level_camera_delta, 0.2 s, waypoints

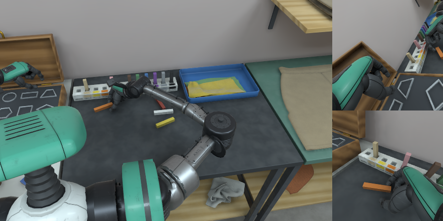R -227 779 789, -48 86 -16, -32 -1 95, 20, tips 16 23 123, 15 71 124, 6 44 68, -9 40 60, -21 40 54. L -498 666 801, 29 88 37, -55 47 -69, 12, tips 15 -28 125, 16 -67 126, 6 -43 74, -10 -40 66, -22 -39 59. Base. Camera 1593, 1 72 70, 100 -1 0

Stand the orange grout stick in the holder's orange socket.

R501500500500500500495t499504500i500498500m500500498r499501498l500500499 L500500500500500500499t500500500i500500500m500500499r500500500l500500500 B500500500
